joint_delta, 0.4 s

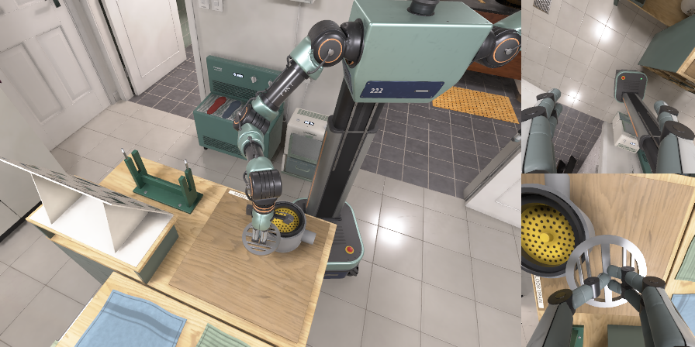R joints 5 41 105 41 -103 23, 439 -416 160, 4 -1 -100, 97 -23 4, 0, tips 0 -7 143, 12 7 144, -12 6 145. L joints 13 121 139 -59 76 -48, 315 325 446, 0 0 -100, 0 -100 0, 126, tips 0 75 145, 12 -74 147, -12 -74 147. Torso joints 843. Camera 845 -447 915, -65 3 -76, 2 100 2

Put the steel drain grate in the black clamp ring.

R381480671475473684500t500525483i500480489m500480489 L500498500498501501500
